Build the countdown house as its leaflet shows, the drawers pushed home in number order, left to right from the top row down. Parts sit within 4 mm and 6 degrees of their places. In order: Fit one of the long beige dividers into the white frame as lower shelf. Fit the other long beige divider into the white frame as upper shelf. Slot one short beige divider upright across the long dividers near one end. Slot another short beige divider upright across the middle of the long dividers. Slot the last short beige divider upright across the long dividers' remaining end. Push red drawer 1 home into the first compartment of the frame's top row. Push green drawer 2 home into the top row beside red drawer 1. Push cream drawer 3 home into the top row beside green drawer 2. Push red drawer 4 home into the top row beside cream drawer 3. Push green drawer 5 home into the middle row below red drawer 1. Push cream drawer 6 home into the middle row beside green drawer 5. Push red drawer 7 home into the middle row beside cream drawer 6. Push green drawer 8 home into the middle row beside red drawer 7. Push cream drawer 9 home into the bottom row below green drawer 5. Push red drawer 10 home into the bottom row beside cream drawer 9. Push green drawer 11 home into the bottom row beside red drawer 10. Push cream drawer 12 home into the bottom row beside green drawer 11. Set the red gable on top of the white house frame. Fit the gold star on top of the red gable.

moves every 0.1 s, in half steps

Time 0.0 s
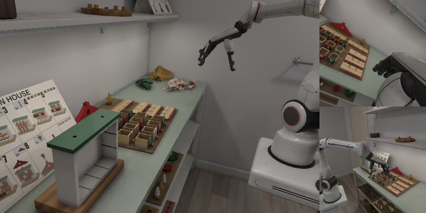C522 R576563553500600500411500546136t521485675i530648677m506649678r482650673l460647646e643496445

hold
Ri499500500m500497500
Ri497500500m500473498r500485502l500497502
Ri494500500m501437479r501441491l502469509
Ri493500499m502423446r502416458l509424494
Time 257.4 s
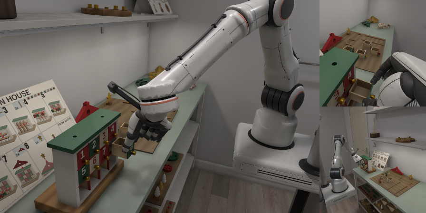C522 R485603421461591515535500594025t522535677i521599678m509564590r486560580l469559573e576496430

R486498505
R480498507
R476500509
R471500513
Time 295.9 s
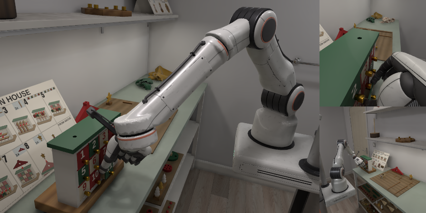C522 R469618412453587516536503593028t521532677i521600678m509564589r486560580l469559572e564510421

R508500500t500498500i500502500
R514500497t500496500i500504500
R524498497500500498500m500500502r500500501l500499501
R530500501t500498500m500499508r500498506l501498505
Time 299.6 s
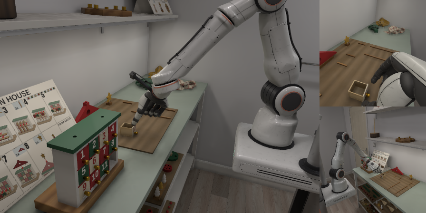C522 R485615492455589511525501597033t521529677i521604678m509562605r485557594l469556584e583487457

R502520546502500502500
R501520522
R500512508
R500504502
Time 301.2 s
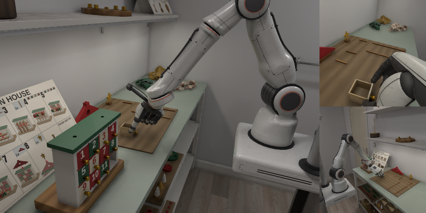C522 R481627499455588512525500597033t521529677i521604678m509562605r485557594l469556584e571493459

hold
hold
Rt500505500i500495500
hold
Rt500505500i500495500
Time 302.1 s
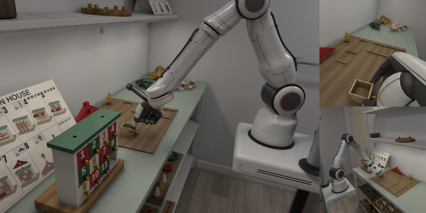C522 R481627499455588512525500597025t522534676i522599678m509562604r486557593l470556583e571493459

Rt501515497i502486497r500500496
R502496500m500500495r500500496l501501496
R502488500m500500495r500500496l501501497
R502474502r500501496l501501497
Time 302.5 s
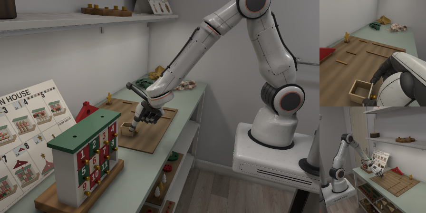C522 R481626499455588512525500597024t521534676i522598678m509562597r486557588l470557578e572492459

R502458502m500500496r500501496l500501497
R504446496m500500496r500501496l500501497
R503442486500502502500
R509452466m500501496r500501496l500501497
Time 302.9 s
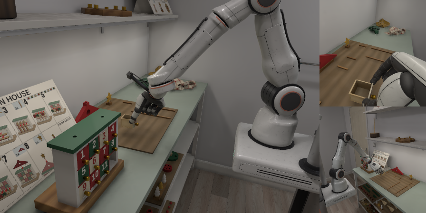C522 R481616497454588512526500597024t521534676i522598678m509562593r486558584l469558575e579488458

R514472441500502502500
R519488419500504500500
R520498407500504500500m500502498r499502498
R520506401500502502500
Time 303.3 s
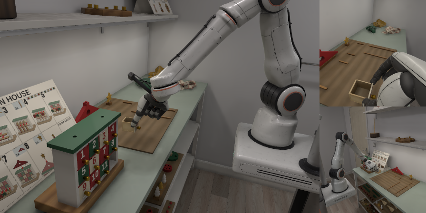C522 R485612479454588514529499596025t521534676i522598678m509564590r486560580l469559573e583487453

R522510399500502502500
R522510401
R520510399498502500500
R520512399498502500500
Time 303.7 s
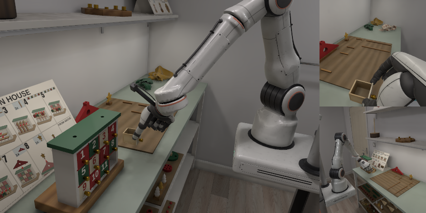C522 R489614457453587516531499595025t521534676i522598678m509564589r485560580l469559573e581489445

R520512397498502502500
R518512397498502502500
R510510400498502500500
R502510404498502500500
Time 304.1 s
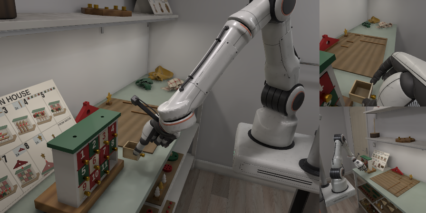C522 R492616435453586518533499594025t521534676i522598678m509564589r485560580l469559573e579493434

R490508412500502500500
R481504431
R474502457498502502500
R475500479
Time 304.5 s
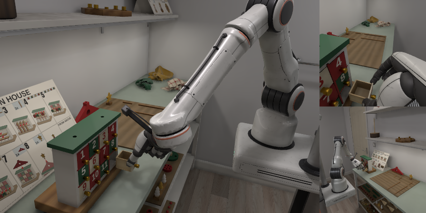C522 R488617422452586519536499593025t521534676i522598678m509564589r485560580l469559573e574499426

R482498493
hold
R498498502
hold
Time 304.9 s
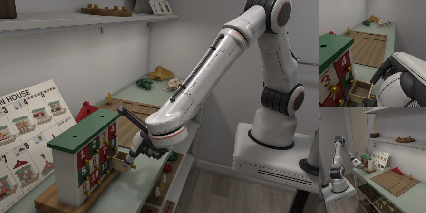C522 R486617421452586518535499594025t521534676i522598678m509564589r485560580l469559573e573500425

hold
hold
R498500502
R494500502498502500500
R490498504t502514497r500501499
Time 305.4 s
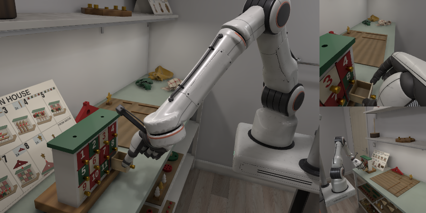C522 R485617421452586518536500593025t521534676i522598678m509564589r485560580l469559573e572500425

R486498505498502498500
R480498507
R474500511
R469500513
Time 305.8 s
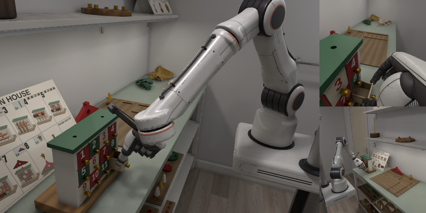C522 R479617423453587518537500593025t522535676i522598678m509564589r486561580l469559572e570502426

R467500513
R470500511
R480500511
R492498506
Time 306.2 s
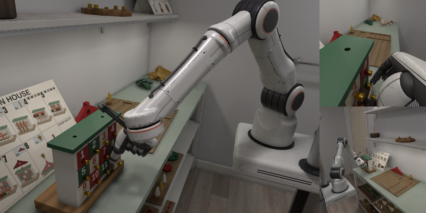C522 R474618425454587518537500593025t522535676i522598678m509564589r486561580l469559572e566504426

hold
hold
R500500500t501507499i500493499
Rt501500500i500499500
R502500500t500499500i500501500
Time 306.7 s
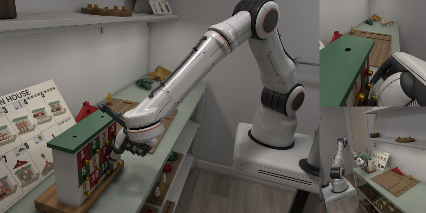C522 R473618425453587518536500593027t522534676i522600678m509564589r486561580l469559572e566504426

R504500500t500498500i500501500
R508500500t500498500i500502500
R512500500t500497500i500502500
R522500499t500498500
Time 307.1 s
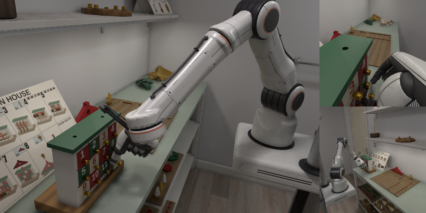C522 R475618424453587518536501593031t522531676i522602678m509564589r486561580l469559572e567504426

R530500501500500498500t500498500m500499505r500498503l501498503
R529502515500498498500i500501500m500498510r500499505l501496504
R519506531498498498500i500501500m500497511r501496507l501498507
R511506534498498496500t500499500m500499510r500498508l500499505
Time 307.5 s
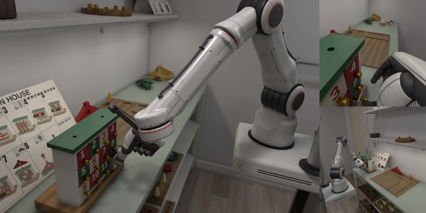C522 R480620428454587517535501594031t521530676i522603678m509562599r486558586l469556578e569501428

R505502524i500501500m499500506r500500505l501500503
R494498512500500498500m499500504r500500506l500500502
R484500511r500500503l501500502
R478500511r500500503l500500502
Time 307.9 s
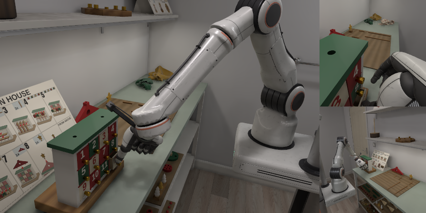C522 R478620431456588516535500594032t521529676i522604678m508561605r486557592l469556581e568501430

R478498511r500500502l501500502
R484498507m500501501l500500503
R492498504
hold
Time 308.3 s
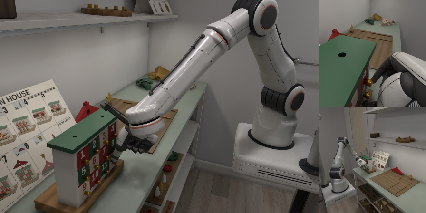C522 R475620432456588516535500594032t521529676i522604678m509562605r486557594l469556584e566502430

hold
Rt501499501l501500500
hold
Rt501502501i499498500
R506498500t501505500i499495500
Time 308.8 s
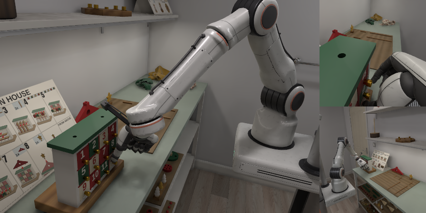C522 R475620432455588516535500594031t521530677i521604678m509562605r486557594l470556584e567502430

R516498497500500500500t501506500
R530498497502494496500i500495500
R538496504502488490500t500504499i500496499
R529492531503478478500t501511498i502488498m500500497r500500497l500500498
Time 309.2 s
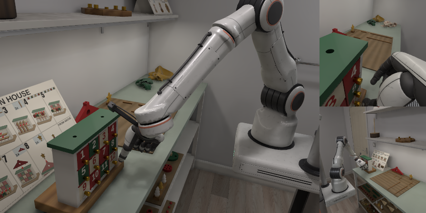C522 R481620432459590514528498596022t521536676i522598678m509562605r486557594l470556584e570500431

R513488562507470468500t500502500i500498500m501500500r499500500l500499500
R494486588507466464500t501507499i501493499m500500498r500500498l500500498
R478484601505468464500t500494501i499504501m500500502r500500501l500500501
R462482606505470466500r500500501
